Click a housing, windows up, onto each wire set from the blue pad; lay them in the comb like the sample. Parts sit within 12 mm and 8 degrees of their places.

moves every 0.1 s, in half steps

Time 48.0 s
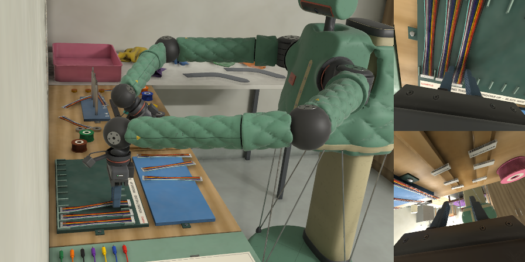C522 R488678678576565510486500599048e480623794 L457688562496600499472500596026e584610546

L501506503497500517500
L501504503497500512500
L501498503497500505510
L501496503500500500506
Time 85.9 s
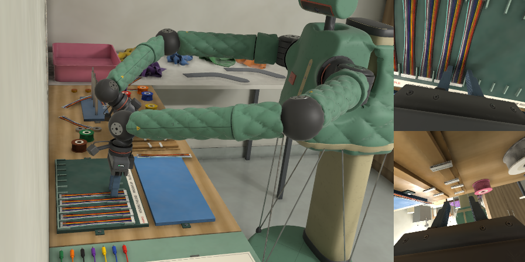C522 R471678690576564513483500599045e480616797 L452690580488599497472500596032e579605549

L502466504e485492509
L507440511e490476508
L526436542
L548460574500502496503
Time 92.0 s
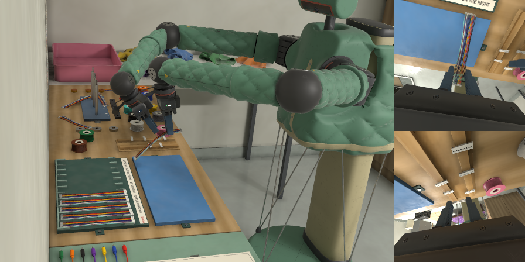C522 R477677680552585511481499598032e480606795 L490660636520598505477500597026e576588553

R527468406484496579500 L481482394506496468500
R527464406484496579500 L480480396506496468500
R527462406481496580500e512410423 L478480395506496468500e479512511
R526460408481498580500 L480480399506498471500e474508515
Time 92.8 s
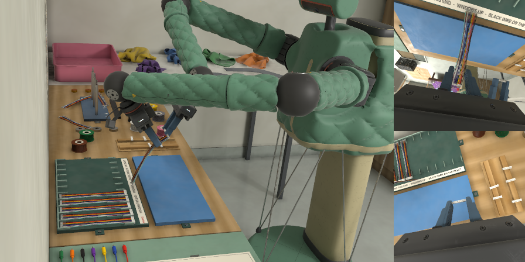C522 R488661640446583488477499597032e488568761 L483654599554583516473500596026e574590554

R534446408481498580500
R535442406480498582500
R535442409479496579500 L501498503500500500500
R538442408479496579500
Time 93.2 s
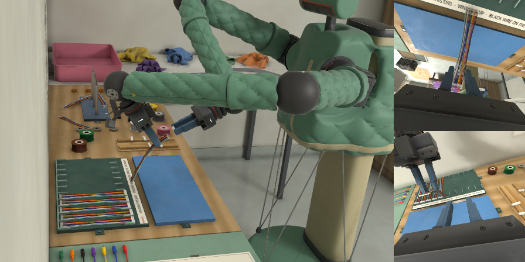C522 R495651621411540477475500597032e502559730 L483654599554583515473500596026e574589554

R532446414479498579500e582508348
R526456424480498574500e579524361
R503480446486498550500
R482504465
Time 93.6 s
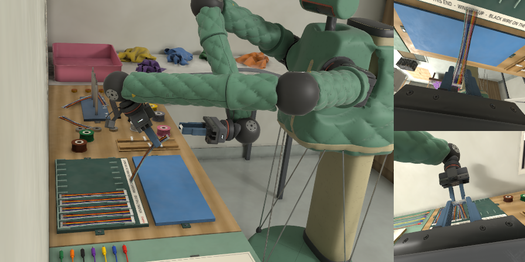C522 R499643605404491473473500596032e517560705 L483654598554583515473500596026e573589555

R464518482500500504500
R464520490
R479512496
hold
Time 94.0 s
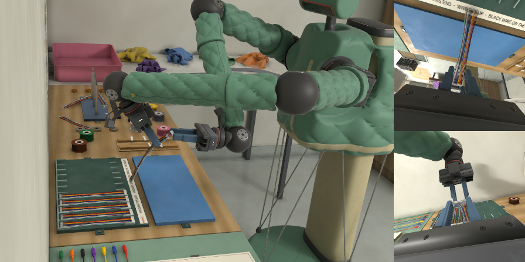C522 R493647602404489473473500596032e517564702 L483654599554583515473500596026e573589554

hold
hold
R496500502
R490504501
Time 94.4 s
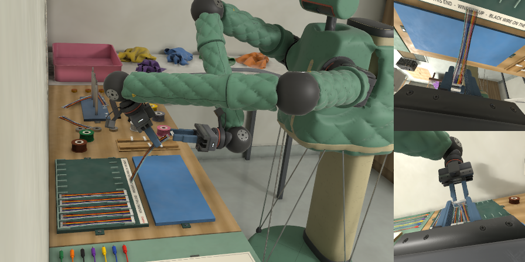C522 R493647601404490473473500596032e517564702 L483654599554583515473500596026e574589554

R490504501
R494502501
R499500502
R499498502
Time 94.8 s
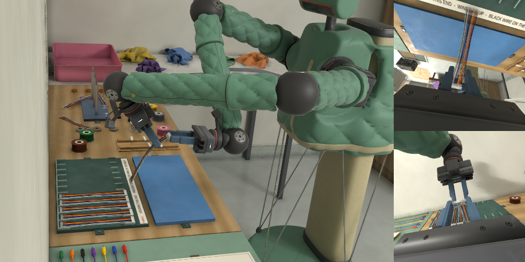C522 R491648601404490473473500596032e517565702 L483654599554583515473500596026e574589554

hold
R500498500
L502496504
hold
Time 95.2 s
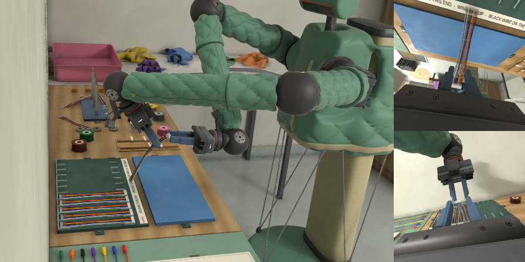C522 R491649601404489473473500596032e517565702 L483654599554583515473500596026e574589554

R502498501
R501498503
hold
R500498504
R500498504
R499498506
R498496503
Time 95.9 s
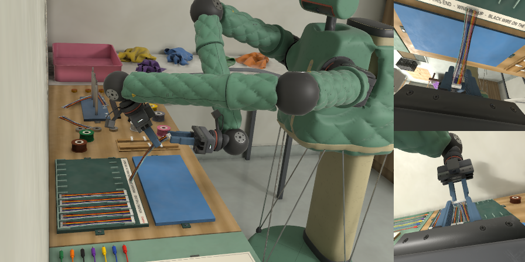C522 R491649601404489473473500596032e517565702 L483654599553583515473500596026e574589554

R497496501
hold
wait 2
R501496503
R505494503
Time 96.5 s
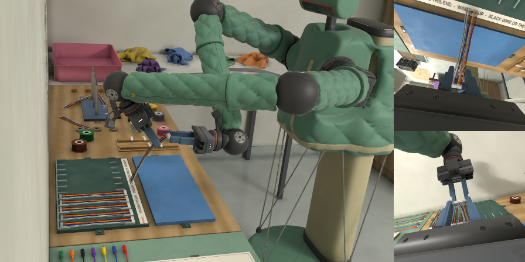C522 R491649601404489473473500596032e517565702 L483654599554583515473500596026e574589554

R507492504
R507492504
R505494503
hold
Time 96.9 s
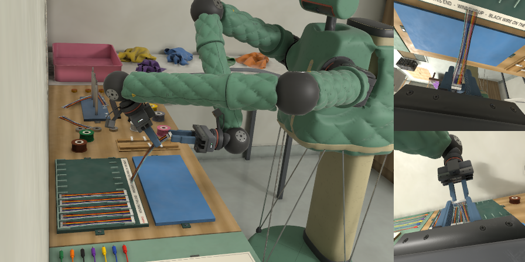C522 R492648601404490473473500596032e517564702 L483654599554583515473500596026e574589554

hold
hold
R500496504
R497496505
hold
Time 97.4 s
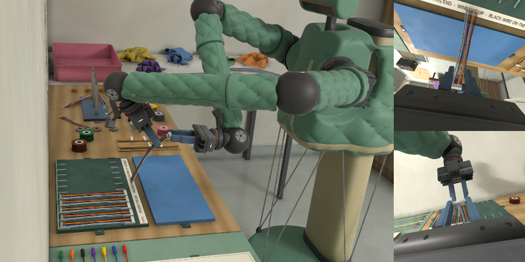C522 R491648601404490473473500596032e517564702 L483654599554583515473500596026e574589554

R496500502
hold
R499500502
R500498500
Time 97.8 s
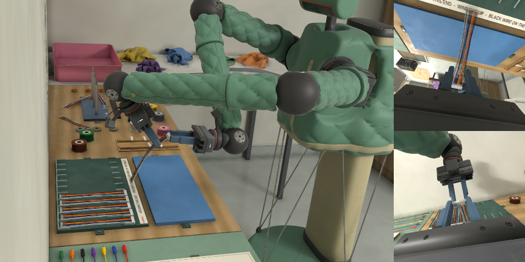C522 R491648601404489473473500596032e517565702 L483654599554583515473500596026e574589554

hold
R500496500
R500498500
hold
R502500501
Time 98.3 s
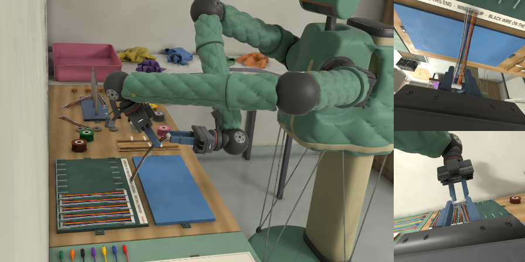C522 R491649601404489473473500596032e517565702 L483654599554583515473500596026e574589554

R501498503
R500498504
hold
hold
R498496503
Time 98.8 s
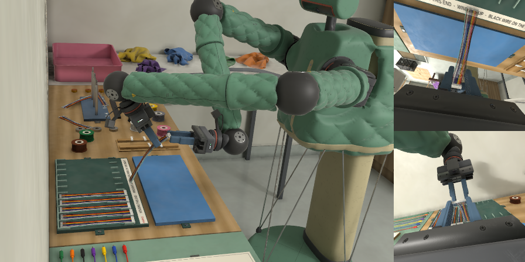C522 R491649601404489473473500596032e517565702 L483654599553583515473500596026e574589554

R497496501
hold
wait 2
R502496504
R505494503
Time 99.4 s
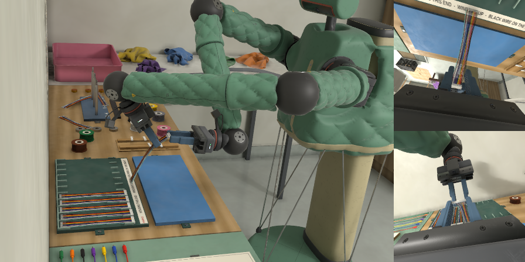C522 R491649601404489473473500596032e517565702 L483654599554583515473500596026e574589554

R507492504
R507492504
hold
hold
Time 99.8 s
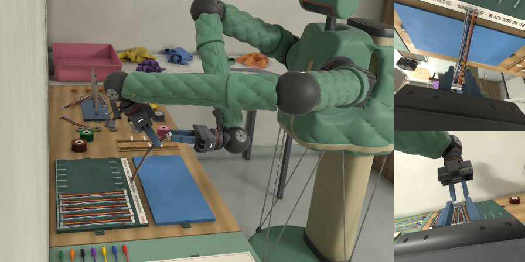C522 R492648601404490473473500596032e517564702 L483654599554583515473500596026e574589554

hold
R501496503
R498496503
hold
R496498502
hold
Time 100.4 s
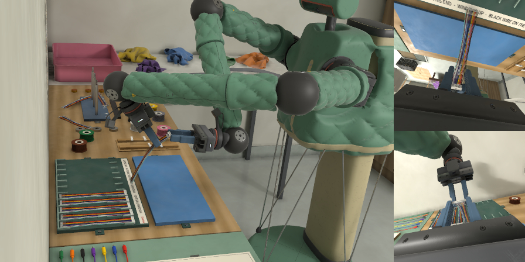C522 R491648601404490473473500596032e517564702 L483654599554583515473500596026e574589554

R499498502
R500498500
hold
R502498501
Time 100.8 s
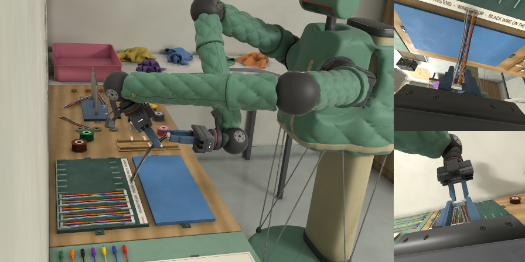C522 R491648601404489473473500596032e517565702 L483654599554583515473500596026e574589554

R502498501
hold
R502498501
R501498503
hold
R501496506
R501496506
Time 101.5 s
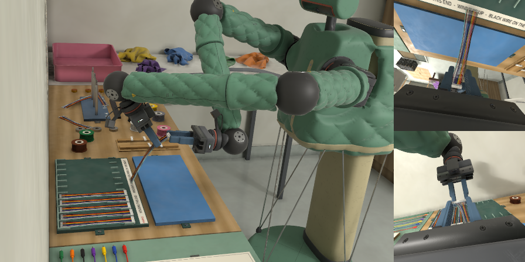C522 R491649601404490473473500596032e517565702 L483654599554583515473500596026e574589554

R501496503
R499496502
hold
hold
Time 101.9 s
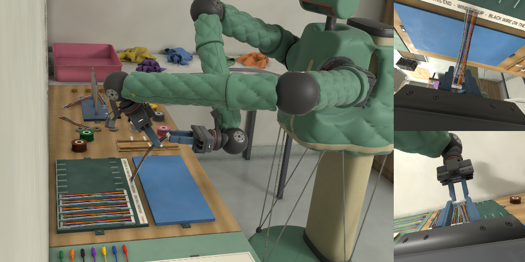C522 R490648601404490473473500596032e517565702 L483654599554583515473500596026e574589554

hold
R499498502
R497500501500500500510
R499500502500500500507
hold
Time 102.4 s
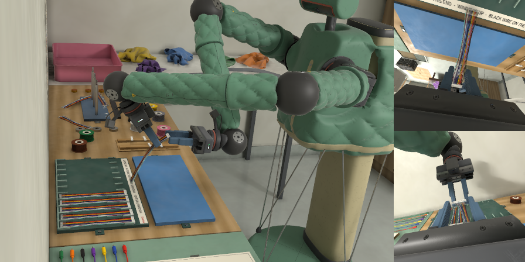C522 R490649601404490473473500596041e517565702 L483654599554583515473500596026e574589554

hold
R502494501
R505488503
R511480505
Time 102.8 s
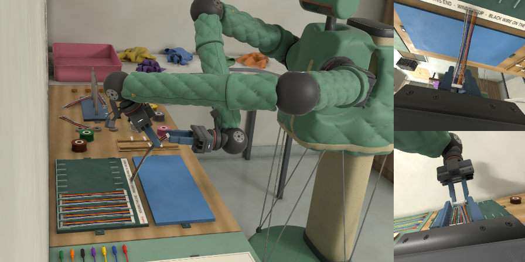C522 R490648601404490473473500596039e517565702 L483654599554583515473500596026e574589554

R515476507
R513478506
R509484505
R505490503
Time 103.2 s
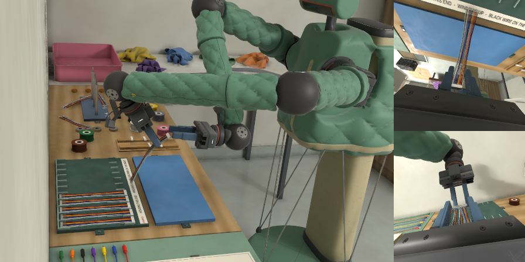C522 R492645601404490473473500596039e518562703 L483654599554583515473500596026e574589554

hold
R502496501500500500477
R501496503
hold
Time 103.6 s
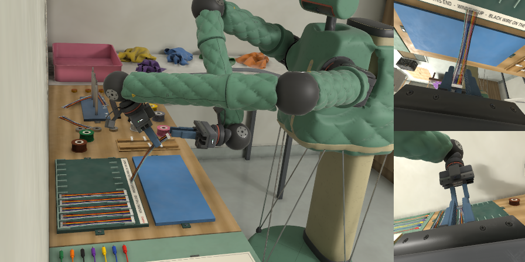C522 R492645601404490473473500596016e518562703 L483654599554583515473500596026e574589554

hold
hold
R497500501
R493502500
R491504499e489528495
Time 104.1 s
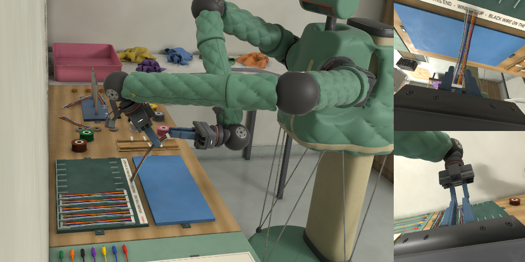C522 R491645601404490473473500596016e517562703 L483654599554583515473500596026e574589554

R488506500e489528495
R488506500
R487506499
R488506500
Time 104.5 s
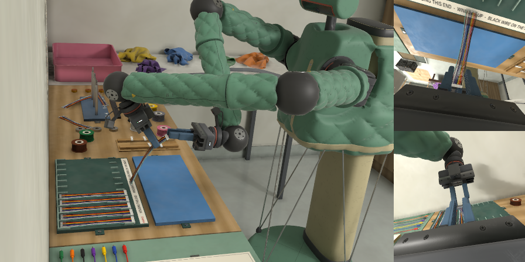C522 R490646601404489473473500596016e517563703 L482655598552584515473500596026e574589554

hold
R490504501
hold
R495498504
R501494506
R509490505
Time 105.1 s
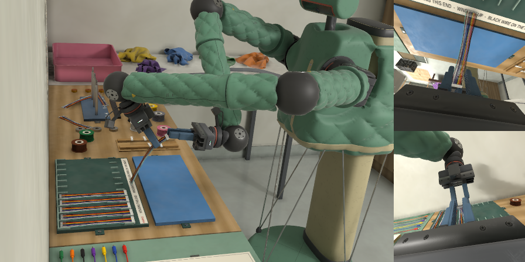C522 R491646601404489473473500596016e517563703 L482655599553584515473500596026e574589554

R513488506
R513490506498500499500
hold
hold
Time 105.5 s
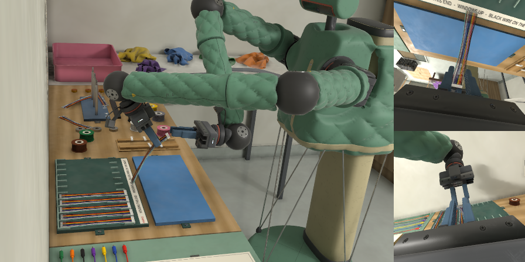C522 R493644601404490473473500596016e517562703 L483654599554583515473500596026e574589554

hold
R518496509503500492500 L473504495497500512500
R533496516505500484504 L443510486492500524500
R541506521509500470500 L423514480490500531500
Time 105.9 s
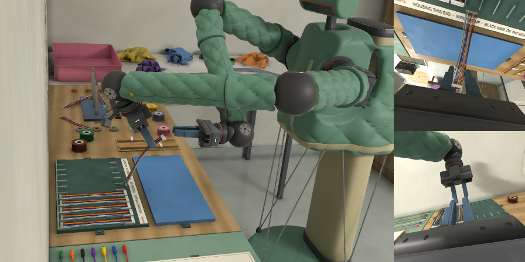C522 R495644603404495473473500596016e516561705 L477656597548587514473500596026e572590555

R540520523512500458507 L418514480490500536500e472508518
R537528523512500451500 L416514481488500538500e475506517
R539532524512500451503 L412514479487500539500e476512516
R542532524513500452500 L413514477490500539500e473512516
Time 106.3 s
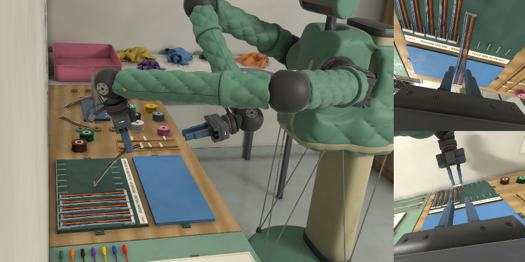C522 R502649606406524474473500596026e509562714 L462659593528596507473500596026e569590558

R540532523513500452500 L417514479491500537500
R542530524513500452500 L429520482492500532500
R544530525513500452505 L448532489490500527500
R545528526513500452500 L479544496494500517500
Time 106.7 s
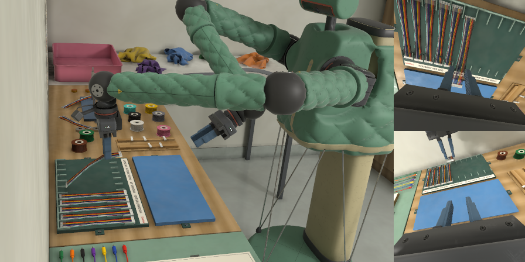C522 R512657611422559479473500596031e502567723 L445665588503600501473500596026e566592559

R546528524513500449503 L508550503
R546528524512500451500 L524552508e500528496
R548528525514500450503 L527552510
R547526527513500452500 L520550510
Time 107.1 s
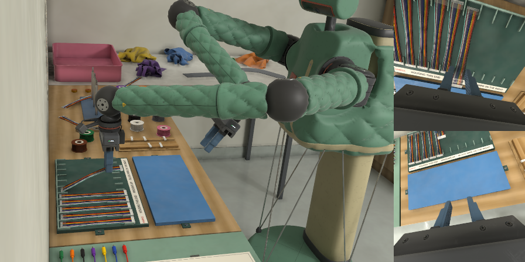C522 R521663616448584485473500596037e495576730 L448676589500600500473500596026e569596557

R547524527513500452503 L516550505
R547524527513500452500 L507546504
R548522525513500452500 L503536502
R548520525513500452500 L503520502
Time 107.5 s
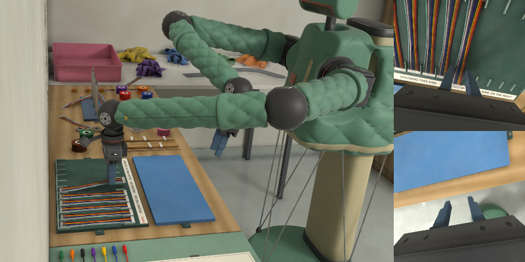C522 R530669621479598494473500596040e490588736 L449686590500600500473500596026e569601556

R545518523511500455500 L503504502
R528508515508500472500
R512502507504500490503
R503496502500500500500
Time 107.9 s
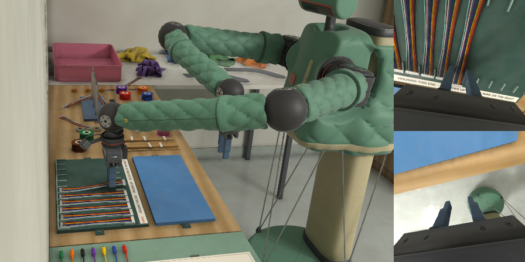C522 R536671624500600500473500596043e487597738 L450687590500600500473500596026e569601556

hold
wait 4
R502498501
hold
R501498503
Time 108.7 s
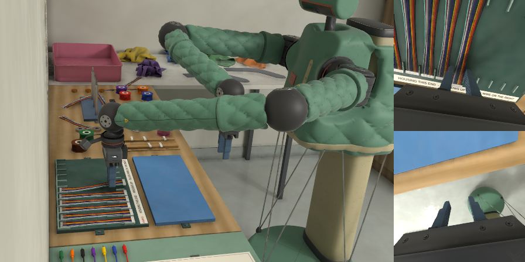C522 R536672624500600500473500596043e487597738 L450687590500600500473500596026e569601556

hold
hold
L502506501497500512500e501506498
L500514500492500524500
L502510501495500520500
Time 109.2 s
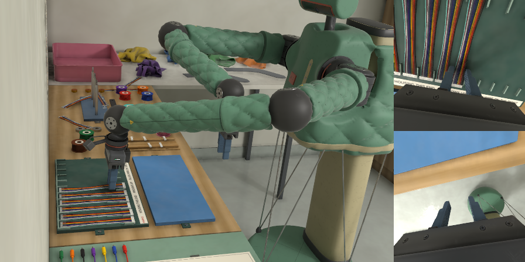C522 R536672624500600500473500596043e487597738 L450690589490599497473500596026e572601554

L501500503499500509510
L501496503501500503506
hold
hold
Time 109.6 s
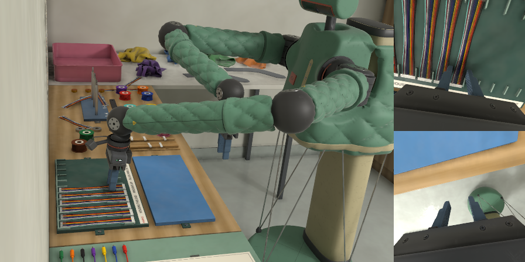C522 R536672624500600500473500596043e487597739 L449690589488599497473500596032e573601553

hold
hold
hold
R477498519500520500500
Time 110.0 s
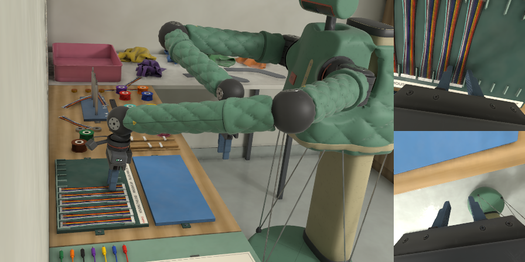C522 R536672624500600500474500597043e487597739 L450690589488599497473500596032e573601553

R448498538500542500500
R418498560500562500500
R404500572500574500500 L501490503
R393500577500582500500 L502468504
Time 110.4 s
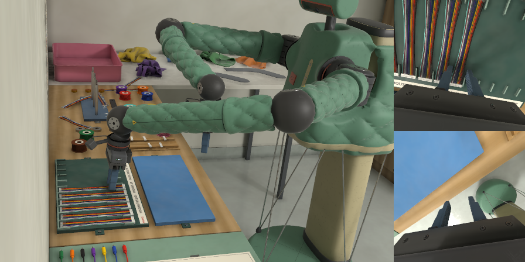C522 R519672636500600500519500598043e483597753 L449689590488599497473500596032e573601553

R393500577500584500500 L504444509
R393500577500584500500 L507442530499500506500
R392500579500584500500 L512456557495500511503e494484506
R395500578500582500500 L517478574495500516500e490486508
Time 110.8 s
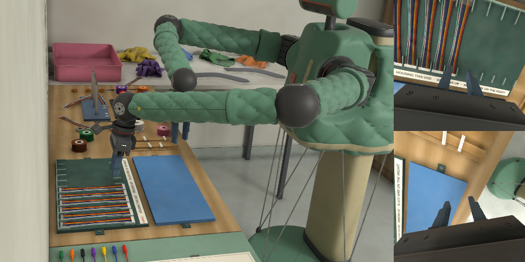C522 R496673652501600500571500570043e480597773 L451680597483598495473500596032e575597552

R390500578502584501500 L517488583494498517500
R393500577502584501500 L517498583495498516500
R393500575499584502500 L516498585497500517504
R393500577499584502500e503502563 L517498586496500518500
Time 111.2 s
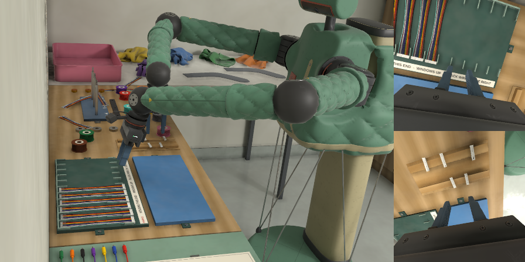C522 R474673667500600500598500518043e480597790 L454679614471595492472500596032e574595553

R393500577500584500500 L518498584496500518505
R392498579502584501500 L520496585494500517500e467500522
R395500578502582501500 L518496584495500516500e467498522
R390500578501584503500 L517496586496500518500e463502526
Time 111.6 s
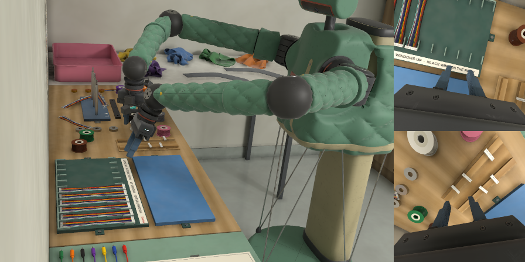C522 R452674683500600500591500459043e482596803 L457679631460591488472500596037e571593556

R391500578499584502500 L517498586496500518500e459510529
R393500577500584500500 L518498584494500517500e459510529
R396500577500582500500 L518496584495500516503e456508534
R393500577502584501500 L518496584495500516500e450512539
